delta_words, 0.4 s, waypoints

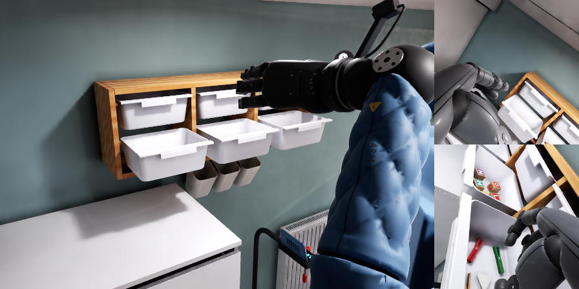R 360 289 1310, -10 99 9, -99 -10 -8, 28, tips 18 16 108, 27 77 109, 6 44 75, -13 40 67. L 105 84 557, 7 28 96, 100 2 -8, 96, tips 17 13 122, 29 -106 123, 6 -107 125, -18 -107 121. Camera 1827, 0 32 95, 100 0 0

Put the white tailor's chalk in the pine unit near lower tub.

R right 29 up 47 near 31 tipnear 10 cw 13 tipright 1 close 1t500500500i500500499m500500500r500500499 L right 0 tipaway 0
